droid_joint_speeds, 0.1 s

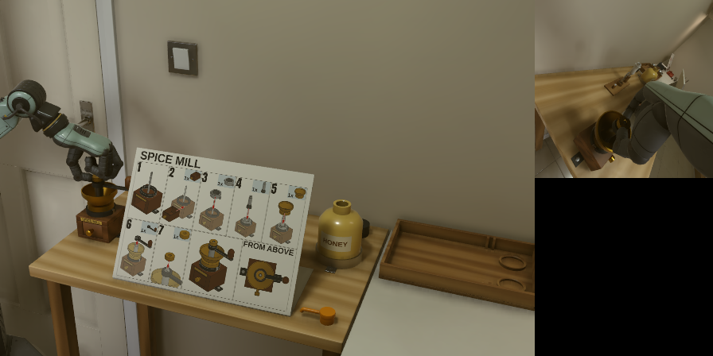R joints -68 4 123 7 -87 -8, 224 473 145, 1 6 -100, 20 98 7, 10, tips 22 35 129, 24 75 131, 8 53 77, -13 51 68. Torso joints 727. Base. Camera 1734 482 848, -87 24 -43, 26 97 2

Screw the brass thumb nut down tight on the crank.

[-0.37, -0.06, 0.04, -0.88, -0.02, 1.15, 1.00, 0.000, 0.000, 0.000, 0.000, 0.000, 0.000, 0.000, 0.000, 0.000, 0.000, 0.000, 0.000, 0.000, 0.000, 0.000, 0.00]
